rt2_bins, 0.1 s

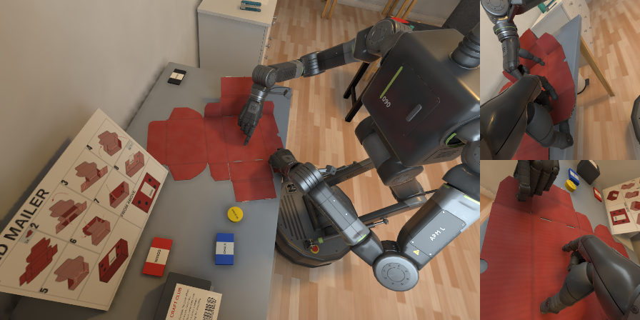R 416 -200 772, 0 -1 -100, 53 85 0, 73, tips 15 -13 122, 15 106 124, 6 44 74, -10 40 66, -21 39 59. L 340 -25 767, 1 -19 -98, -5 98 -19, 27, tips 17 -17 107, 16 -75 108, 6 -43 75, -10 -40 66, -21 -39 60. Base. Camera 651 392 1503, -19 -53 -83, -98 19 10

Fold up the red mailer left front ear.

0 128 128 128 128 128 128 102 128 128 128 128 128 128 128 128 128 128 128 128 128 128 128 127 121 137 128 128 128 187 127 128 128 128 128 128 128 128 128 128 128 128 128 128 128 128 128 128
